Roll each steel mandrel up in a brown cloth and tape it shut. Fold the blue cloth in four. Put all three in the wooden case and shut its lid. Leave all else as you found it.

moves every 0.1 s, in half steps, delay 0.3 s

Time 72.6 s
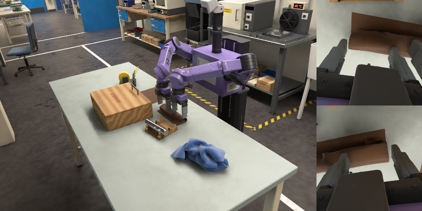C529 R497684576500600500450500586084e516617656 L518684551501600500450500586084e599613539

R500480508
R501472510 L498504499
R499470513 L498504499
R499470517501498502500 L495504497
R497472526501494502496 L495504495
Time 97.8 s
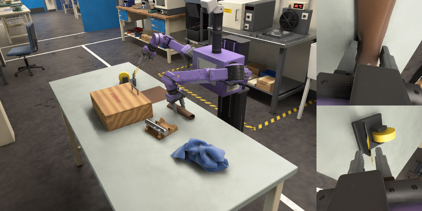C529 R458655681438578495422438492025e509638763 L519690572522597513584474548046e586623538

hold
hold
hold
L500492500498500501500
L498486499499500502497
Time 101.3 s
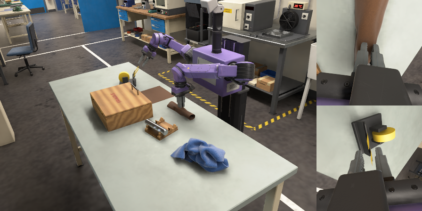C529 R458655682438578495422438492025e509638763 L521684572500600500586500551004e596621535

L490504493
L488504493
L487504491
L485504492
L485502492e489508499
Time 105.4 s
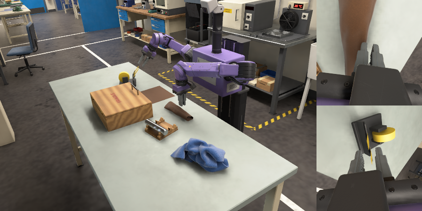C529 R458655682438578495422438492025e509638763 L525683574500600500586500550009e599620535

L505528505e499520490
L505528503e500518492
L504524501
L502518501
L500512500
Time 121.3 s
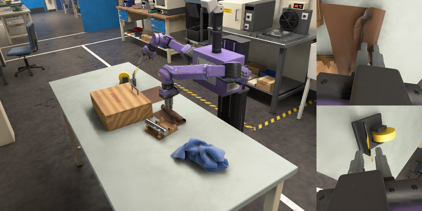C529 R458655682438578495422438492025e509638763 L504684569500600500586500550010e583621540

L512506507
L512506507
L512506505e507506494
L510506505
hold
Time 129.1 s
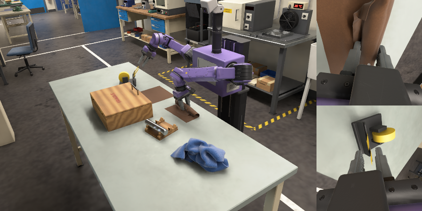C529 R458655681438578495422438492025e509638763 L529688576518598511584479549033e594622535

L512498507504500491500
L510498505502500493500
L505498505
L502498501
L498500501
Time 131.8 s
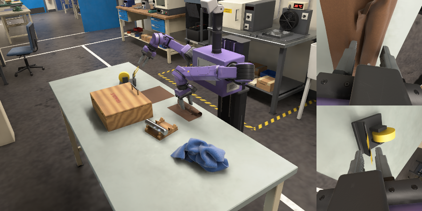C529 R458655682438578495422438492025e509638763 L530686577514599508585484550048e598621535

L505490503493500510500
L507498504495500510484
L510500505496500509500
L512504507496500507492
L512504507495500505500
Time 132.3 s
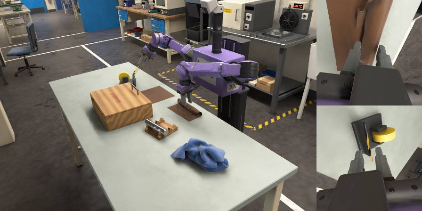C529 R458655682438578495422438492025e509638763 L531683578505600503586494551019e601620535

L510506505
L508508506499500502500
L505510505
L505510503
L504510501
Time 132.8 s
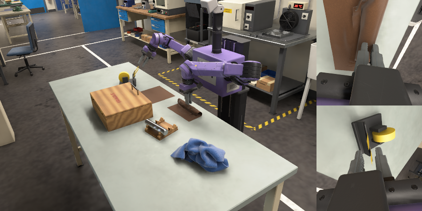C529 R458655682438578495422438492025e509638763 L534684579500600500586500551008e604620534

L502510499
L497510497
hold
L495510495
L495510495
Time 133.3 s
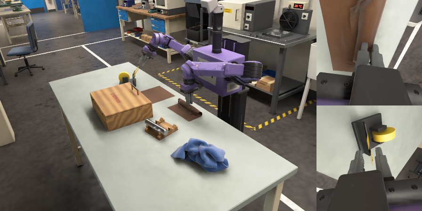C529 R458655682438578495422438492025e509638763 L534684580499600500586501551008e604620534

L492510494e493510496
L490510493
L490510493
L489510491
L487510491
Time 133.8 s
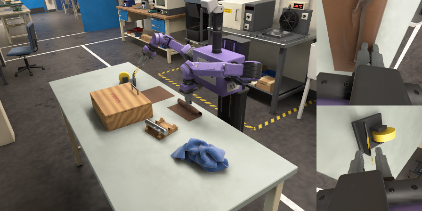C529 R458655682438578495422438492025e509638763 L533684579499600500586501551008e603621534

L487510491
L485510490
L485510490
L484510488
L482510488
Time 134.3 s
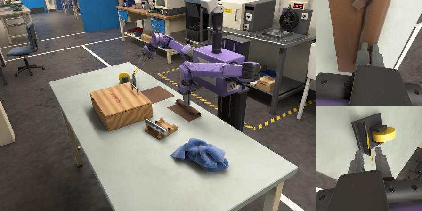C529 R458655682438578495422438492025e509638763 L530684577499600500586501551008e602621534

L482510488
L484510488
L484510488
L484510488
L485510490
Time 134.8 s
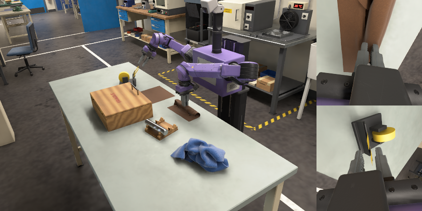C529 R458655682438578495422438492025e509638763 L527684575500600500586500551008e600621535

L485510490
L487510491
L490510493
L490510493
L492510494
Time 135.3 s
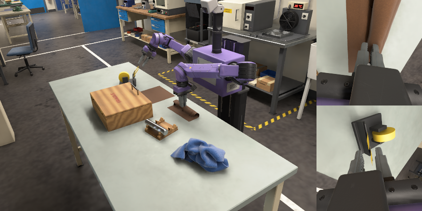C529 R458655682438578495422438492025e509638763 L524684574500600500586500551008e598621535

L494510493
L495510495
hold
L497510497
hold
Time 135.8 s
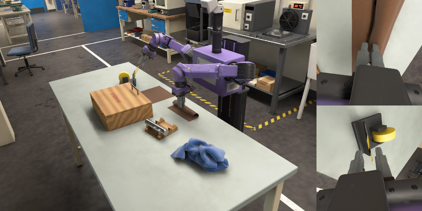C529 R458655682438578495422438492025e509638763 L522684573500600500586500551008e597621535

hold
hold
hold
hold
hold
R498502499 L502506499
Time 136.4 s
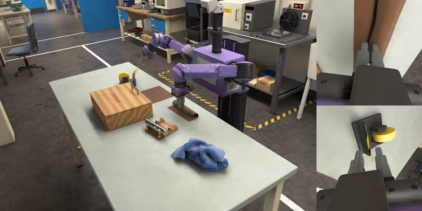C529 R458655682438578495422438492025e509638763 L521685572500600500586500551008e596621535

L502502501
R495506497 L504496501
R493508498 L507492502
R491512498 L514492506e510502497
R491512498 L522492512e513502496
R489514499 L527496515
R489516497499500498500 L527498515
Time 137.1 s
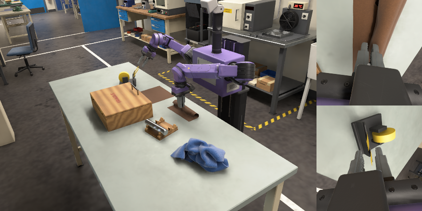C529 R457656681438578495422438492025e509638762 L522684572500600500586500551008e597621535

R489518497 L522504512
R489516497 L513508509
R489516497 L507512504
R489514497 L502512501
R489514497
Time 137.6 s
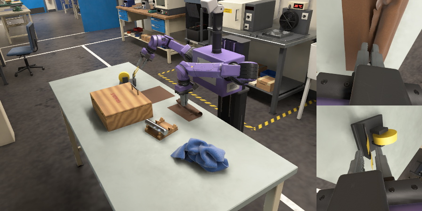C529 R455659681439579495421439493025e508638762 L527683575500600500586501551008e600621535

R491512498 L498506499
R493508498 L495506497
R495506497 L495506495
L495506495
L493504496
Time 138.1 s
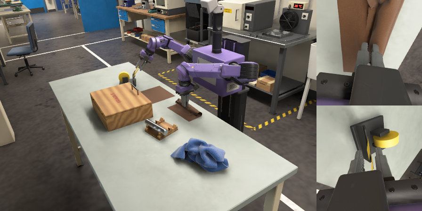C529 R453662680439579494421439493025e508639762 L528685576500600500586500551008e600621534

R500500500 L492504494
L490504493
L488502493
L487502491
L485500492
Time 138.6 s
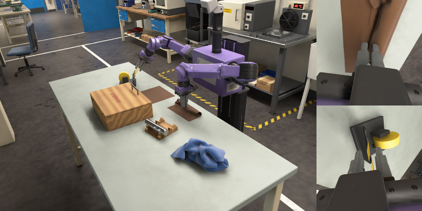C529 R452663680439579494421439493025e508639762 L526685575500600500586500551008e599621535

L485500492
L485500492
L485500490
L485500490
L483500490
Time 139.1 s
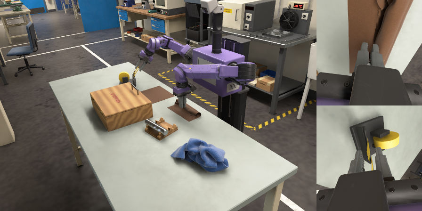C529 R452663680439579494421439493025e508639762 L523685573500600500586500551008e597621535

L485500490
L485500492e489508499
L487500491
L488500493
L490500495
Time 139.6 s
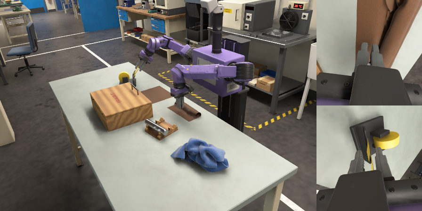C529 R452663680439579494421439493025e508639762 L520685571500600500586500551008e595622535

L490500495
L493500496
L495500495
L495500497
L495500497
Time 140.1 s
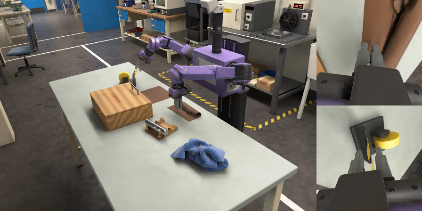C529 R452663680439579494421439493025e508639762 L517685569500600500586500551008e594622536

hold
hold
hold
L502496501
L502492501
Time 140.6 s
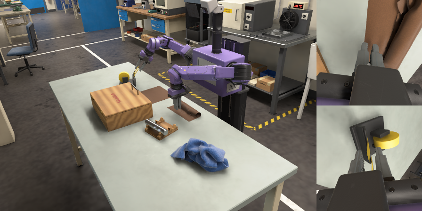C529 R452663680439579494421439493025e508639762 L516685569500600500586500551008e593622536

L502488501
L505486503
L514490504
L523494506
L529498506
L531500506
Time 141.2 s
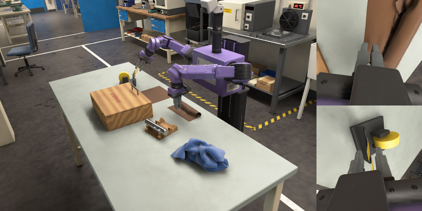C529 R452663680439579494421439493025e508639762 L517683569500600500586500551008e594621536

L524504504
L516508504
L507512504
L502512501
hold
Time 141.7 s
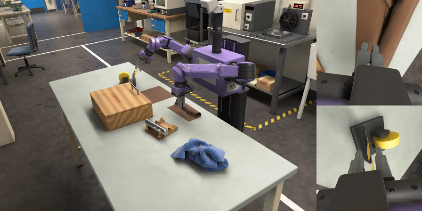C529 R452663680439579494421439493025e508639762 L522683570500600500586501551008e598621535

L498504499
hold
L495500497
L493500496
L492500494
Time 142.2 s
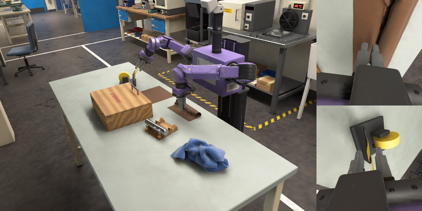C529 R452663680439579494421439493025e508639762 L523685571500600500586500551008e598622535

L490500495
L490500495
L488500495
L488500493
L487500491
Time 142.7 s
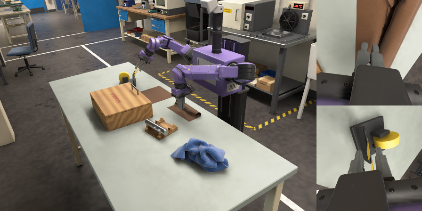C529 R452663680439579494421439493025e508639762 L521685570500600500586500551008e597622535

L485500492e489508499
L485500490
L483500490
L485500490
L485500490
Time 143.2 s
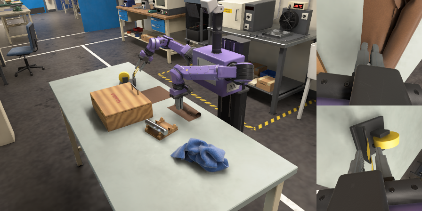C529 R452663680439579494421439493025e508639762 L518685568500600500586500551008e595623535

L485500492
L485500492
L487500491
L488500493
L490500493
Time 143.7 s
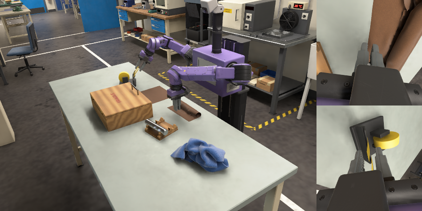C529 R452663680439579494421439493025e508639762 L515685566500600500586500551008e592623536

L492500494
L493500496
L493500498
L495500497
L495500497
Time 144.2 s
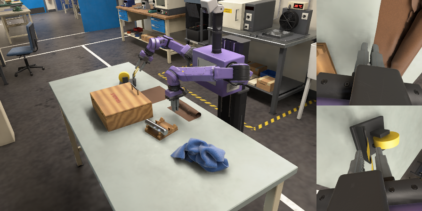C529 R452663680439579494421439493025e508639762 L512685564500600500586500551008e591623536

hold
hold
hold
R500500500 L510490507
R499502498 L521482515
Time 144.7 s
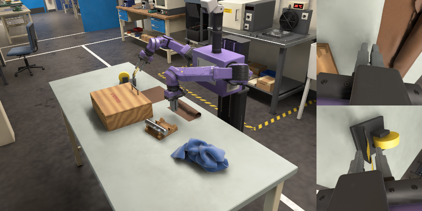C529 R452663680439579494421439493025e508639762 L511685564500600500586500551008e590623536

R499504498 L534476524
R499506498 L542476530
R499506498 L549484534e531496493
R499506498 L554492537501500498500
L557498538
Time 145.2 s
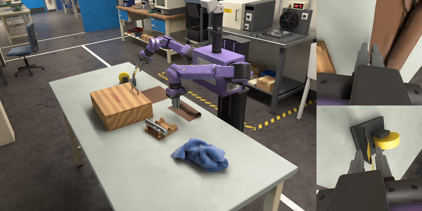C529 R452664680439579494421439493025e508639762 L516682567499600500586501551008e594621536

R500502500499498498496 L562500541
L563502540
R501498502498500501494 L561502539
L551504533
R500500500500500500494 L541504528
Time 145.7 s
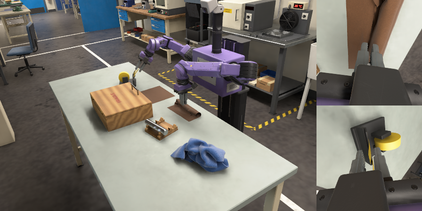C529 R452664680440579494421439492021e508639762 L528681575500600500586500550008e601620535

L530508518
L522512512
R500500500 L515518508
R500498500500500500491 L512522507e502516491
L507522504e500516492
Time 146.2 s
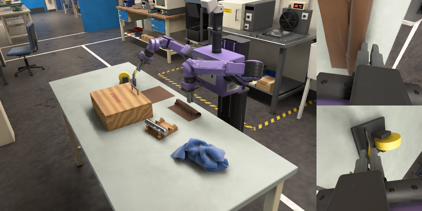C529 R452664680439579494421439492009e508639762 L537683581500600500586500551008e606620534

L505518503
L500512500
R502500499 L495506497
L490502495
L490500493
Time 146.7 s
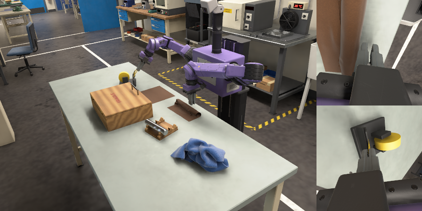C529 R452664680440579494421439492002e508639762 L538687582501600500586499551008e606622533

L490498495
L490496495
L490494495
L492494494
L492496494
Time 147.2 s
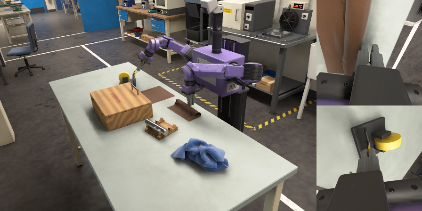C529 R452664680439579494421439492002e508639762 L536687581501600500586499551008e605622533

L492496494
L490496495
L490496493
L490498493
L490498495
